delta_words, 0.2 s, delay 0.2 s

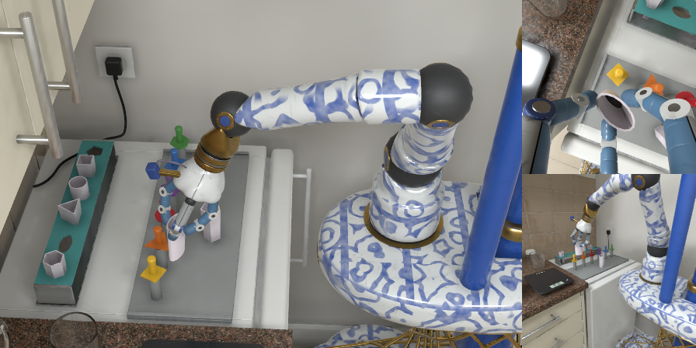R -152 1032 987, -42 90 -13, 16 22 96, 29, tips 0 -22 146, 20 12 147, -19 11 146. Base. Camera 2091, 0 68 74, 100 0 0

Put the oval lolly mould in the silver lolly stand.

R left 89 up 5 away 45 ccw 9 tipright 1 close 15t500503499i493495497m504500499 B500500500
